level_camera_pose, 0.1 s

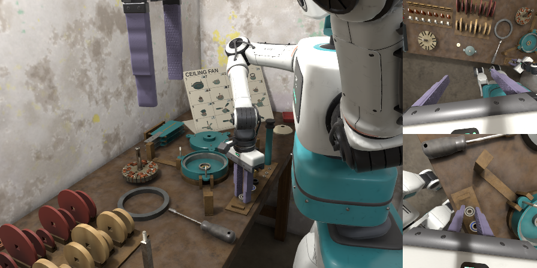R 110 602 859, 0 100 0, -53 0 85, 31. L -62 134 487, 0 100 0, 20 0 98, 128. Base. Camera 626, -1 41 91, 100 3 0
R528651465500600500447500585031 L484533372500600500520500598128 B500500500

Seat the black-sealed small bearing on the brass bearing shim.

R528649465499600500447500585020
